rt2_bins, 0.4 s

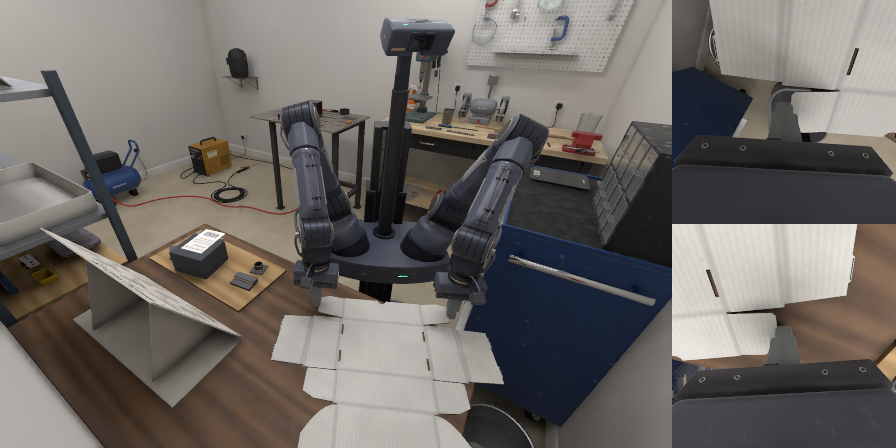R 413 -208 26, 0 -1 -100, -2 -100 1, 0. L 423 147 27, 0 1 -100, -2 -100 -1, 0. Base. Camera 986 -113 640, -84 -7 -53, -9 100 1

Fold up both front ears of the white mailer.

0 128 143 148 128 128 128 255 127 112 150 128 128 128 255 128 128 128
